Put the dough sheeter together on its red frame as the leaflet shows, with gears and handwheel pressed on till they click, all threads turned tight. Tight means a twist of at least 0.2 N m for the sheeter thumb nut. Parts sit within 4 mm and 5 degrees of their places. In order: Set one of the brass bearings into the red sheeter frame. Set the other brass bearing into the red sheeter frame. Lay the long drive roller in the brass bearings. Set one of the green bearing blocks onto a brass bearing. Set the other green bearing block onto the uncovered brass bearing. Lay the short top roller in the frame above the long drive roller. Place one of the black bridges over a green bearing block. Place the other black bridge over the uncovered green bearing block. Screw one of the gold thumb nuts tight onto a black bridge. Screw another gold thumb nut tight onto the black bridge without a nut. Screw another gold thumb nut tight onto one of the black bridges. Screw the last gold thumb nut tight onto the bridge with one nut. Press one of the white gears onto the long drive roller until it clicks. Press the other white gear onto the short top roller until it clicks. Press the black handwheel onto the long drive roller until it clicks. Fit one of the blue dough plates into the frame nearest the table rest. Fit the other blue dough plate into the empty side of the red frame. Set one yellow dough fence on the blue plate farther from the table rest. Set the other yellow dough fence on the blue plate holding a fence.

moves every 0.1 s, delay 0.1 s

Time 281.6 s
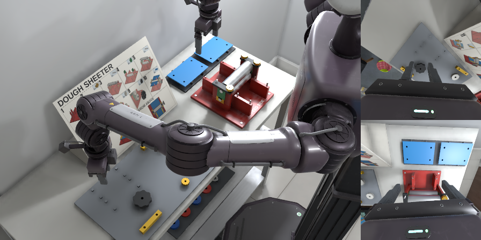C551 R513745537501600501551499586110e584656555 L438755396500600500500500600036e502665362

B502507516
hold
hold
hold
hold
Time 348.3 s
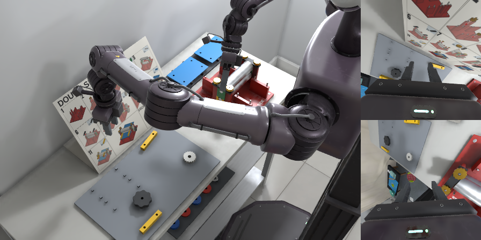C551 R528753487487584447521555581056e602673556 L439754449500600500531500595036e488665395

R474511460505513484500
R474513461506513484500
R475515461506513484500e437505465
R476519462506513485500e441506460
R477522464507513486500
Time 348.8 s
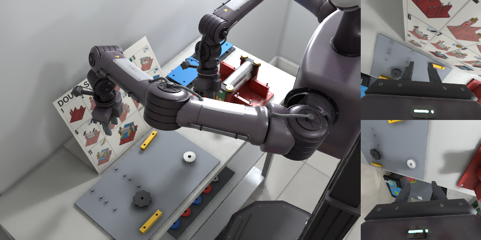C551 R513762466502590457555534576056e568676539 L439754449500600500531500595036e488665395

R478525466508514486500
R479528468508514486500
R483533473508513488500
R488536480509512489500
R494532488507509492500
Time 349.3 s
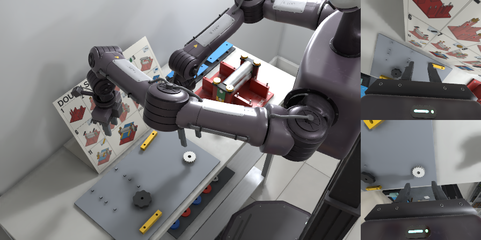C551 R502779450517594469578506563056e548685511 L439754448500600500531500595036e488665395

R498525495504506495500
R500516500502504498500
R501509501
hold
hold
